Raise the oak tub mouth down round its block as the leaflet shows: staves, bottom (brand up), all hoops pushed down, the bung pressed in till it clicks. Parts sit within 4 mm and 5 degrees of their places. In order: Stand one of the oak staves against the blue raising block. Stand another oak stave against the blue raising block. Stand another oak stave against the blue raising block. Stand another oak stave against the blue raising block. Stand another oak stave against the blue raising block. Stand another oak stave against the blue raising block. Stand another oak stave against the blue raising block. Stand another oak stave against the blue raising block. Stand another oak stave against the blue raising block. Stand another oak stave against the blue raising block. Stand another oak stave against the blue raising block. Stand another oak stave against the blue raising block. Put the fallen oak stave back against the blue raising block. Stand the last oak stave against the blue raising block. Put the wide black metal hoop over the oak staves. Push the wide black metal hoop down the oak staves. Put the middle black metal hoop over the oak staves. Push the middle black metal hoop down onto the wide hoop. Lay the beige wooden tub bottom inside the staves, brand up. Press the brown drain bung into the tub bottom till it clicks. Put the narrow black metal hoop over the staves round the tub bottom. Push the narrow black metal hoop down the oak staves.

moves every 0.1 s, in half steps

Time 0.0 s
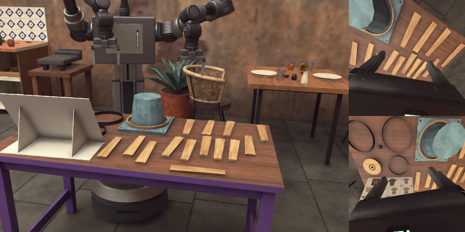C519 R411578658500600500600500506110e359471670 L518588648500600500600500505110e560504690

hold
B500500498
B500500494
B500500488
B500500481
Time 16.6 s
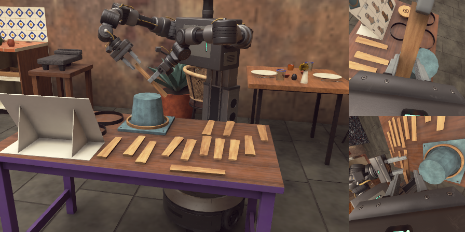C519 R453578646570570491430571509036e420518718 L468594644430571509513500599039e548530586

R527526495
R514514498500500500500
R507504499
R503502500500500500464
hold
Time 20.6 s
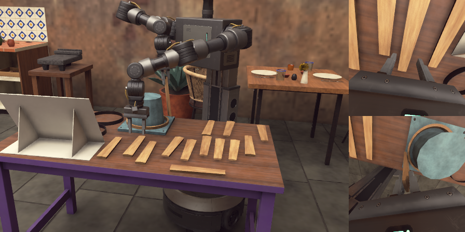C519 R488606675510599503404510475013e433514704 L455649602500600500402500521054e510556616

hold
hold
R497502500 L498504501
R492504499 L500512500
R480512496502500499500 L501532502
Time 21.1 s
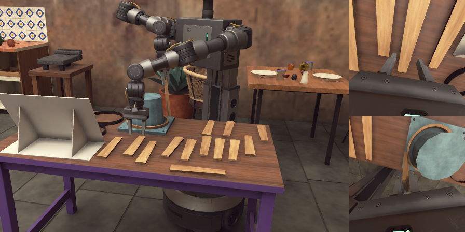C519 R487607675510599503404510475013e433514704 L455651602500600500402500521054e509557617

R472518492502500496500 L501548502
R472520492 L500554500
R479518494502500499500 L499550498
R487522498 L500532500
R496524498500500500500 L501514502
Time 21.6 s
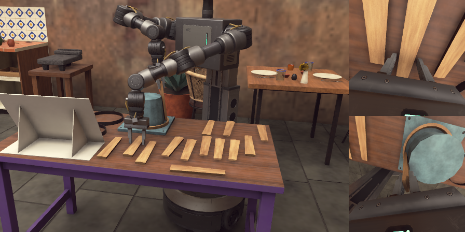C519 R481612674512599505404513475013e429519706 L455662603500600500402500521054e507567625

R499522498
R500526497
hold
R500522497501502502512 L497502497500500500460
L499502496500500500460
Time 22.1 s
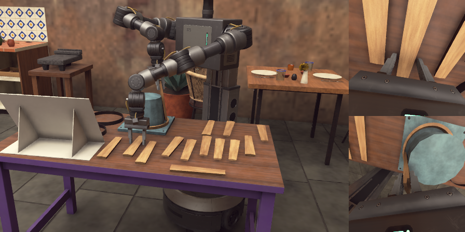C519 R481614674513599505404513476024e428521706 L455663603500600500402500521054e507567625

L500500497500500500460
R500500500498500501500 L500498500500500500460
L500496503499500498490
L500498503499500498490
R500492500 L500498500500500500490
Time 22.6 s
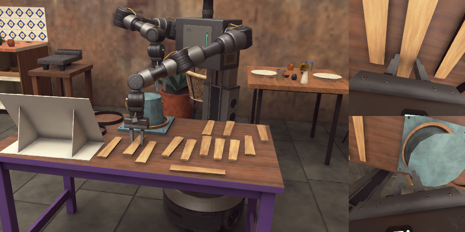C519 R481615674512599504404513475026e429522705 L455663603500600499402501521038e506567626

R499466498 L502490499
R497430497 L502476499
R495390497e504416533 L503456503501500502500
R490368495497504500500e508400546 L504438507504496502500
R487392485493518498500 L507424515512488505500
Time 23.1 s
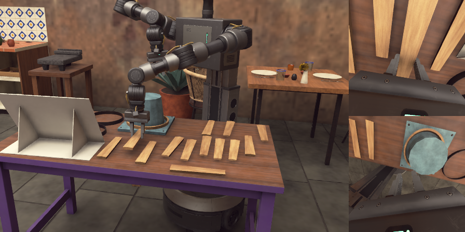C519 R479591672512599502403512478026e429506712 L455652604499600501402499519038e510560617

R484434472488534495500 L514418522522482507500
R478476458482550489500 L520420530531478508500
R473496447479564484510 L521424534536474509500e568468429
R470504444476570478500 L521426537539472509500
R472502442474570475500 L525426539539472506500
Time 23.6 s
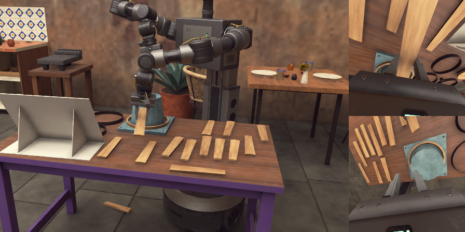C519 R473586660520595476407526525036e421508722 L460632612488595528401488495038e526551598

R473502444475568471500 L525424539539474503500e563482454
R473502444477566467500 L524424537541474502500
R472502442478564461500 L524422537543476501500
R470502444479560460500e467562536 L524428537543476501500
R473500447482556457500 L523430533540478500500
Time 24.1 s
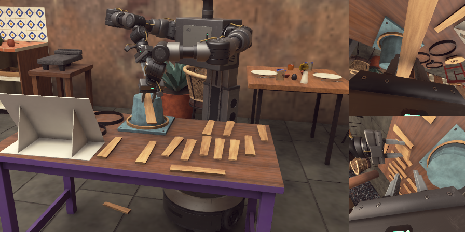C519 R465586645526580446448559562036e411524731 L466612621477580555405493469038e543549588

R477498454483548459500 L520438530536482499500
R485498470487532472500 L514458520524490498500
R490500485493516485500 L508478512514494498500
R495500494498506494500 L502490506
hold
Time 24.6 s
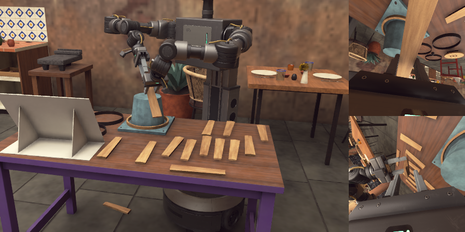C519 R462586639527571435473571565036e408533735 L469604625473571565408499462038e550552585

hold
hold
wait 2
R503504497
R505510490
R510522478
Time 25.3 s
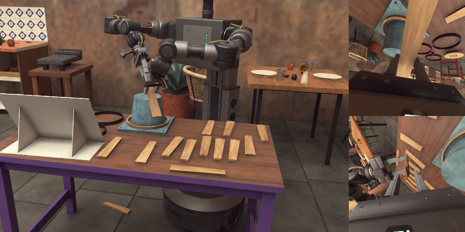C519 R463587638527571435473571565036e408534734 L469604625473571565408499462038e550552585

R514532470
R517536464
R516536466497500500500
R512526474 L501500502
R505514488
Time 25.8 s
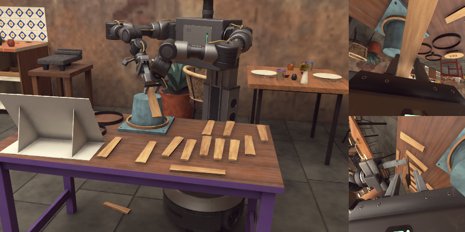C519 R467596630528570434473571565036e412541726 L469604625473571565408500462038e550552585

R502504496
R501502502500502500464
R501500502
hold
hold
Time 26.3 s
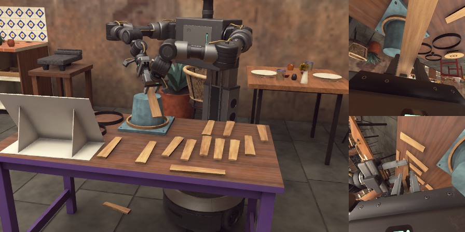C519 R467596630527570434473571565014e412542726 L469604625473571565408500462038e550552585

hold
hold
L500500500500500500516
hold
hold
hold
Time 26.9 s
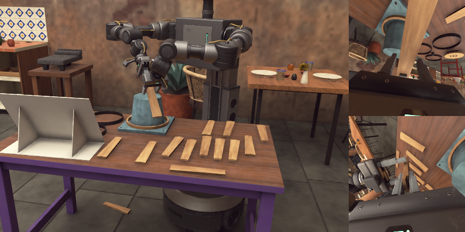C519 R467596630527570434473571565013e412542726 L469604625473571565408500462054e550552585

L502496499
L505484488
L514474473e513466491
L523484462493504501500e517456489
R503500503501498504500 L531506456481512503503e515460493
